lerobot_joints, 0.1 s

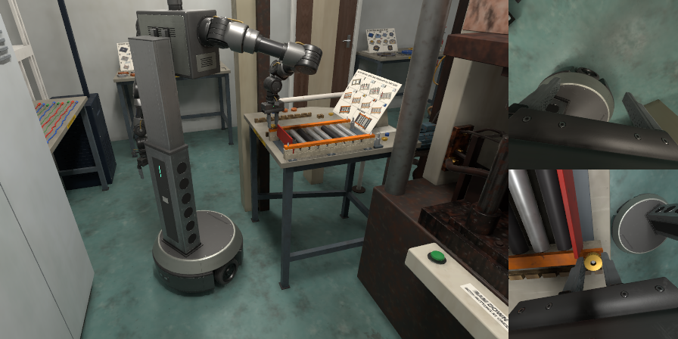R joints 62 60 -98 128 -72 -31 92, 309 -352 950, 0 -1 -100, -89 46 0, 29. L joints 1 29 -122 45 15 -18 -146, -20 385 562, 0 0 -100, 98 17 0, 110. Torso joints 925. Base. Camera -963 -1285 1549, 67 56 -48, 63 -77 -2
{"right_j1.pos": 61.8, "right_j2.pos": 59.6, "right_j3.pos": -98.2, "right_j4.pos": 128.1, "right_j5.pos": -72.1, "right_j6.pos": -31.1, "right_j7.pos": 92.1, "right_grip.pos": 26, "left_j1.pos": 1.3, "left_j2.pos": 29.1, "left_j3.pos": -122.3, "left_j4.pos": 44.8, "left_j5.pos": 14.7, "left_j6.pos": -18.1, "left_j7.pos": -145.9, "left_grip.pos": 100, "t1.pos": 925.0, "forward.pos": 0.0, "left.pos": 0.0, "turn_left.pos": 0.0}

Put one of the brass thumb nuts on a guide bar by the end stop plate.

{"right_j1.pos": 61.2, "right_j2.pos": 59.3, "right_j3.pos": -97.8, "right_j4.pos": 127.5, "right_j5.pos": -72.0, "right_j6.pos": -31.4, "right_j7.pos": 76.2, "right_grip.pos": 40, "left_j1.pos": 1.3, "left_j2.pos": 29.1, "left_j3.pos": -122.3, "left_j4.pos": 44.8, "left_j5.pos": 14.7, "left_j6.pos": -18.1, "left_j7.pos": -145.9, "left_grip.pos": 100, "t1.pos": 925.0, "forward.pos": 0.0, "left.pos": 0.0, "turn_left.pos": 0.0}
